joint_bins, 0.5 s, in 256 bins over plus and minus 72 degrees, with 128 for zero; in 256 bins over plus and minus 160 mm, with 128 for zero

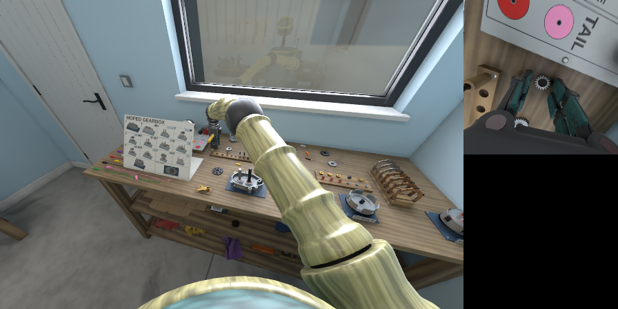R joints 107 -13 1 40 3 -65 118, 1012 -8 21, 1 1 -100, 96 -29 1, 40. Torso joints 618. Base. Camera 136 -11 619, 78 -10 -62, -13 -99 0

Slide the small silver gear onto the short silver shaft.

128 128 128 128 128 128 128 0 128 128 128 128
